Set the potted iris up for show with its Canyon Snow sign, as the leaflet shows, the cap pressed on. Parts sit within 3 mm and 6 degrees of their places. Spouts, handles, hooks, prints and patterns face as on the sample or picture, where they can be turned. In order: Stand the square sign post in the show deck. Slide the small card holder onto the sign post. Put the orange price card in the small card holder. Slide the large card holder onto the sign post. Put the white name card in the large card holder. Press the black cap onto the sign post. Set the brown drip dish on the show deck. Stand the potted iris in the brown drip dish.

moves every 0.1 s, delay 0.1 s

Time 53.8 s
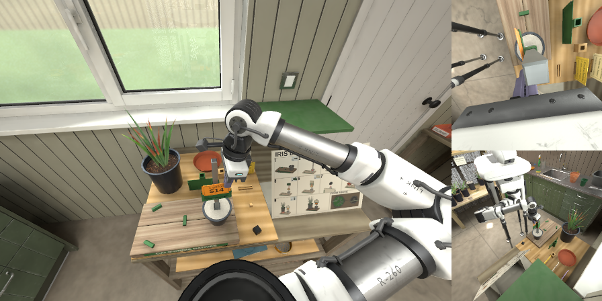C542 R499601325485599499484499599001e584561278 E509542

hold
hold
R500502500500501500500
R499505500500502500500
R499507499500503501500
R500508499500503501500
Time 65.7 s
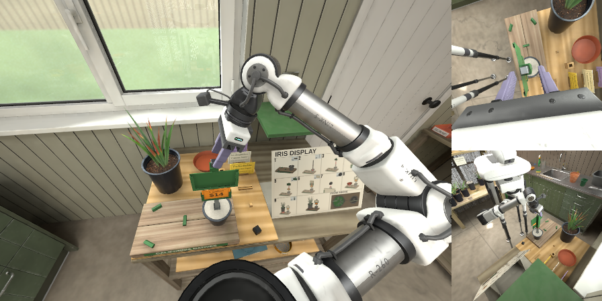C542 R492575330460591496489499599046e582563284 E509542

R514505540501500495500
R512520547501500494500
R511528550501500494500
R510532549501501494500
R509535547501501494500
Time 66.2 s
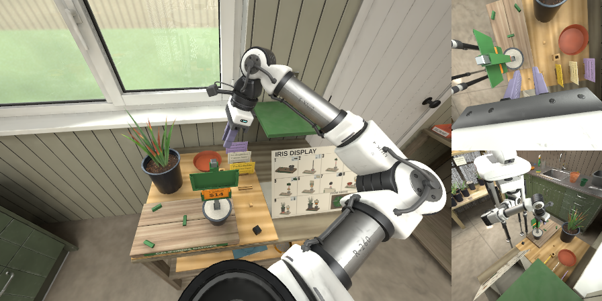C542 R500581352469595496489500599024e577561293 E509542

R508538545501500494500
R507541544501500494500
R506544541501500494500
R505545539501500494500
R505545539502500494500
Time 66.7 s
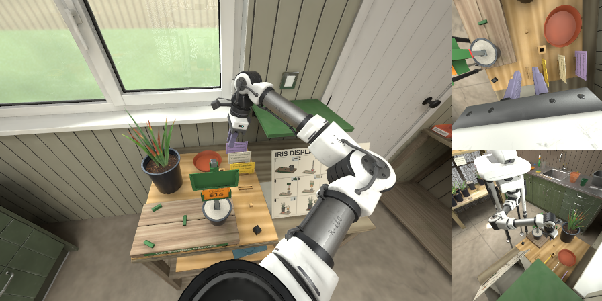C542 R504602374479598496489501599024e570566305 E509542

R506545540502500493500
R506544541501500493500
R506543541501500494500
R506543541502500494500
R506542540502500494500
